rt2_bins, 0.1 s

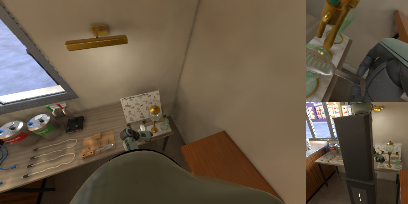R 443 -68 142, 5 -2 -100, -9 -100 2, 10, tips 22 36 129, 24 77 131, 8 52 89, -13 48 79. Base. Head -18 50. Camera 103 -24 1042, 61 -20 -77, -31 -95 0

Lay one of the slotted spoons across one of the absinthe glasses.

0 128 128 128 128 128 128 247 128 128 128 128 127 128 128 128 128 128 128 128 128 128 128 128 128
